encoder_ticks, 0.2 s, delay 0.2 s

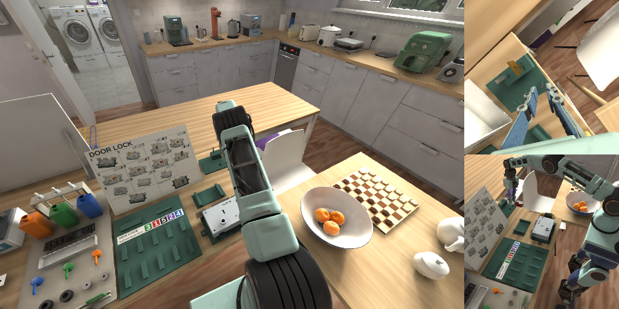R joints 7 72 -14 47 15 63 -2, 689 -142 71, -1 1 -100, -28 -96 -1, 22. Torso joints 430. Base. Camera -4 104 771, 67 -27 -69, -37 -93 0
2125,2868,1888,2582,2224,2762,2022,22,430,0,0,2048

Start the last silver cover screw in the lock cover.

2128,2874,1893,2585,2221,2752,2003,18,430,0,0,2048
